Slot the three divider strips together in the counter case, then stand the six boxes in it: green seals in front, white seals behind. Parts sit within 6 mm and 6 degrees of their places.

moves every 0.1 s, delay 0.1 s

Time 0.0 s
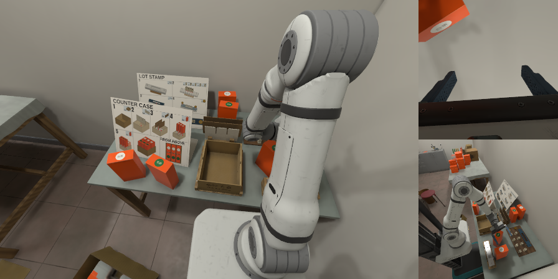C552 R597618350599511504501460592110e540526310

hold
B496500500
B485500500
B472500500
B462500500
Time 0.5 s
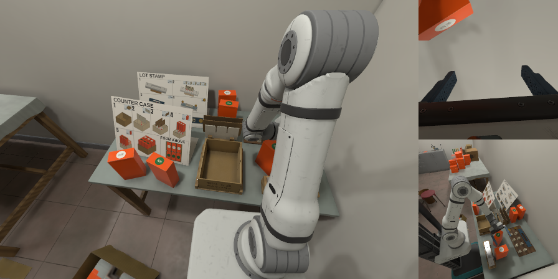C552 R597619350599511504501461592110e540526311

B457500500
B458500500
B464500500
B476500500
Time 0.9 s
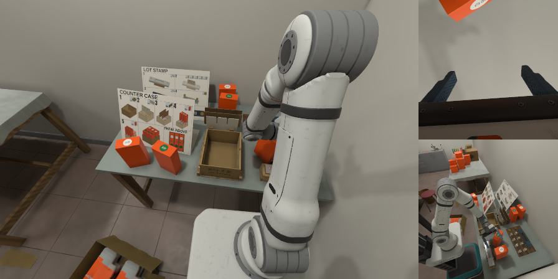C552 R597618350599511504501460592110e540526312

hold
hold
hold
hold
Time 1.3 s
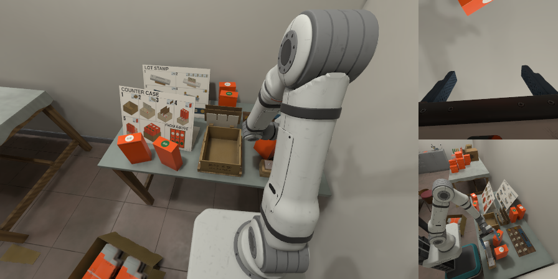C552 R597619350599511504501461592110e540526310

hold
hold
hold
hold
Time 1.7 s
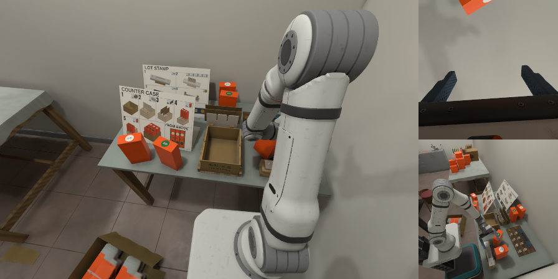C552 R597618350599511504501460592110e540526310

R489503510500499504500
R479506520500498508460
R474507523500498513460
R477508521500497517460
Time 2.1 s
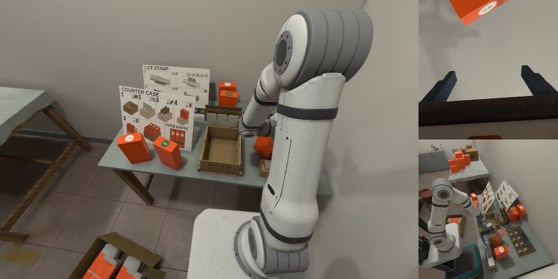C552 R592620355598518505502461592110e538526310

R479508519500496519460
R479508518499496519460
R479508517499496519460
R480507517500496520460
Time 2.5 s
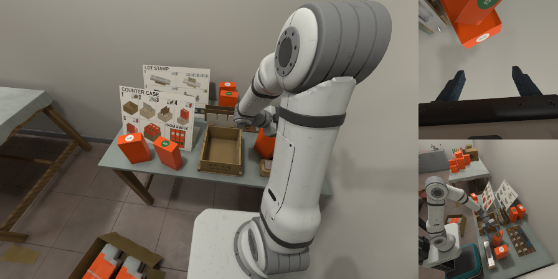C552 R583624363590543509508463593074e536523304

R480507517500496520460
R479506518500496520463
R479507517500496519500
R479507517500496519500
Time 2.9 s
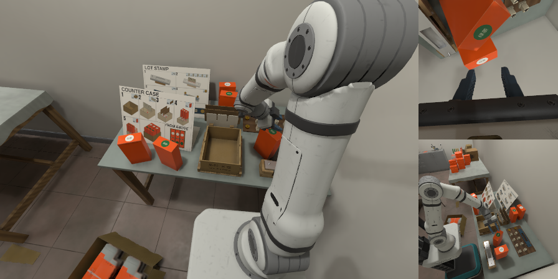C552 R574627370574566513513467593038e537521298

R478506517500496519500
R478506517500496520500
R478506517499496520500
R478506517499496519500
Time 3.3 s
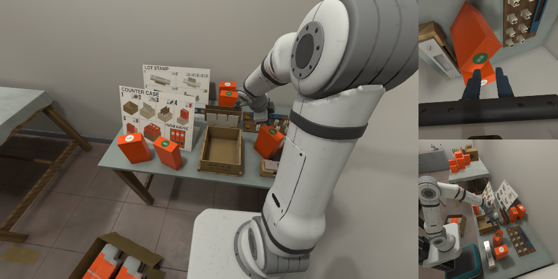C552 R565630376553583516517471594024e538520296

R477506517500496519500
R477505516500497519500
R478504516500497520500
R478505517500496520500
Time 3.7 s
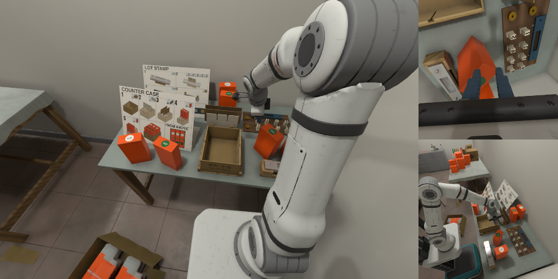C552 R556632383528594517520477595024e540521298

R478505517500496519500
R477504516500496519500
R477503516500496520500
R477504516499496520500
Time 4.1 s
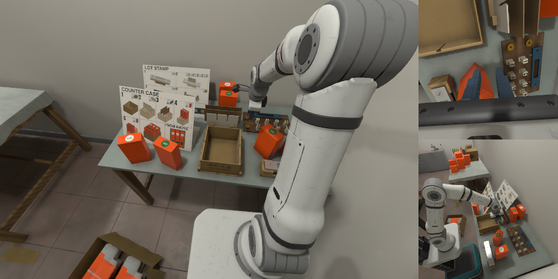C552 R547634390501598518520483596024e542522302

R477504516499496519500
R476503516500496519500
R477502515500497520500
R477502515500497520500
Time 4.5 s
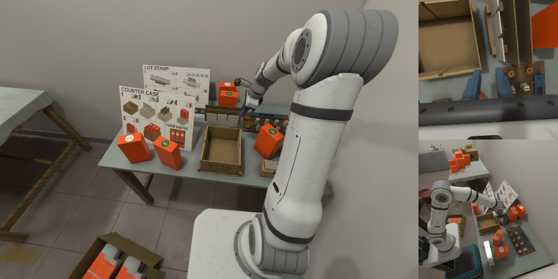C552 R537635397474595516519489598024e545526309

R477502515499496520500
R477502516500496520500
R478501516500496520500
R478501516500497519500
